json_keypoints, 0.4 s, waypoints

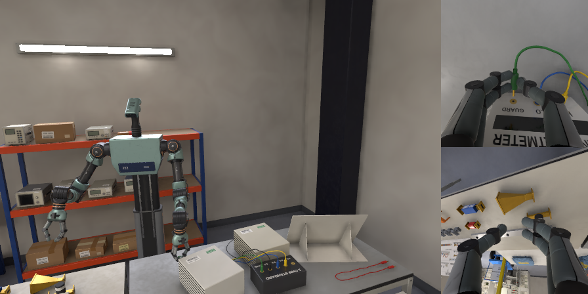R 491 -372 231, 38 -12 -92, 2 99 -12, 25, tips 0 -22 146, 12 20 147, -12 20 147. L 520 279 79, 2 -2 -100, -49 87 -3, 5, tips 0 11 145, 12 -11 146, -12 -11 146. Base. Camera 1817 392 939, -98 9 -19, 10 100 -2
{"right": {"points": [445.1, -357.5, 340.8, 490.7, -394.1, 233.7, 491.7, -350.0, 228.2], "thumb": [0.0, -21.7, 145.9], "index": [11.5, 19.9, 146.6], "middle": [-11.5, 20.0, 146.5]}, "left": {"points": [518.1, 281.8, 199.1, 514.1, 290.5, 78.8, 526.5, 268.5, 79.5], "thumb": [0.0, 11.4, 144.9], "index": [11.5, -10.8, 145.8], "middle": [-11.5, -11.1, 145.7]}, "base": [0.0, 0.0, 0.000]}

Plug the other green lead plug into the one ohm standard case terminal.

{"right": {"points": [445.8, -356.9, 340.7, 491.2, -393.8, 233.6, 492.3, -349.2, 228.1], "thumb": [0.0, -21.5, 145.9], "index": [11.5, 19.9, 146.7], "middle": [-11.5, 20.3, 146.6]}, "left": {"points": [536.0, 290.6, 172.7, 531.1, 299.2, 52.7, 540.9, 281.8, 52.7], "thumb": [0.0, -11.3, 132.1], "index": [11.5, 8.3, 136.7], "middle": [-11.5, 8.4, 135.9]}, "base": [0.0, -0.1, 0.000]}
